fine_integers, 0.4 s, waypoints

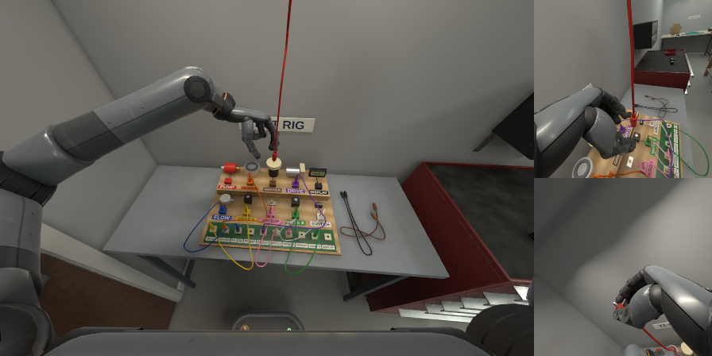R 477 -19 832, 22 91 -34, 97 -24 0, 7, tips 17 33 124, 25 58 125, 6 56 124, -14 43 56. L 514 6 322, -35 -30 -89, -60 80 -3, 37, tips 17 -20 124, 26 -73 125, 6 -74 124, -13 -40 66. Base. Head 0 49. Camera 129 0 641, 66 0 -75, 0 -100 0
47697,-1857,83173,-16698,-13029,-11627,739,1678,3347,12415,2453,5841,12452,560,5631,12402,-1357,4298,5647,51394,571,32245,8378,-25517,2450,3652,1698,-2038,12354,2592,-7319,12472,560,-7359,12433,-1313,-4045,6628,0,0,0,-1,8485

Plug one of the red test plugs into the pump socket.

47679,-1839,83185,-16700,-13030,-11629,0,1748,4373,12144,2455,5367,12241,560,5121,12133,-1349,4306,5649,49113,-1372,31653,8267,-24780,3008,3649,1707,-2021,12354,2545,-7325,12468,560,-7366,12429,-1354,-4078,6583,0,0,2,-49,8448
